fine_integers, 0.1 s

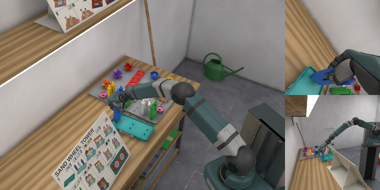R 269 -712 136, -15 -16 -97, 51 -86 6, 13, tips 15 31 125, 22 58 126, 4 60 125. Base. Camera 766 434 1332, -38 -65 -66, -88 48 3
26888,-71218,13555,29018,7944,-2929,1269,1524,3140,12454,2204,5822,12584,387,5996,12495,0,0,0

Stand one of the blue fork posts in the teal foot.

26953,-71207,13234,29033,8097,-2922,0,1857,5247,11749,1984,4420,12093,424,5482,12275,-7,0,2
